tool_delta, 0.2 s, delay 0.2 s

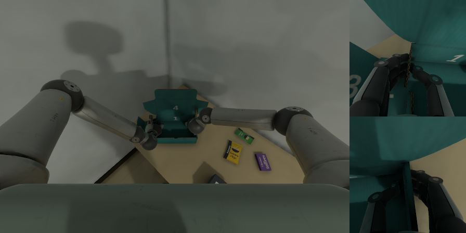R 125 746 428, 9 84 54, 100 -8 -5, 7, tips 0 -16 143, 23 9 147, 0 9 147, -23 11 144. L -118 729 421, 1 61 79, 100 -2 1, 0, tips 0 8 144, 23 -5 146, 0 -6 146, -23 -8 147. Base. Head 0 57. Camera 773, 0 84 54, 100 0 0

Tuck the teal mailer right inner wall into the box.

R497500499517499499493t500519491i500484493m500485494r500497499 L488499503500500501500t500478488i500511495m500512494r500512495 B500500500
